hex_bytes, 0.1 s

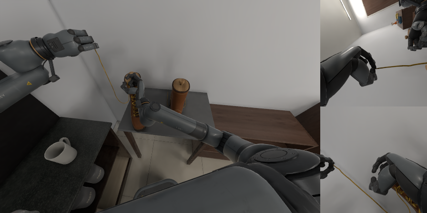R -175 317 437, -89 -18 42, 45 -24 86, 4, tips 17 32 108, 25 60 109, 6 44 75, -13 40 67. L -250 159 449, 47 19 86, -84 39 37, 0, tips 17 -40 107, 24 -50 109, 6 -45 66, -13 -42 58. Base. Camera 630, 0 76 65, 100 0 0

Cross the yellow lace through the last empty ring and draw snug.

84080B85587E83C827F63800800800800800800800800800800800800860803842800800800FFF800800800800800800800800800800800800800800800
